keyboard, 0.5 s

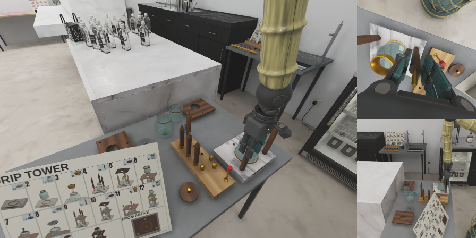R 255 461 391, 0 100 1, -83 1 -56, 32. Camera 1382, 0 64 77, 100 0 0

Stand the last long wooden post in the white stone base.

> a1 r73 w1
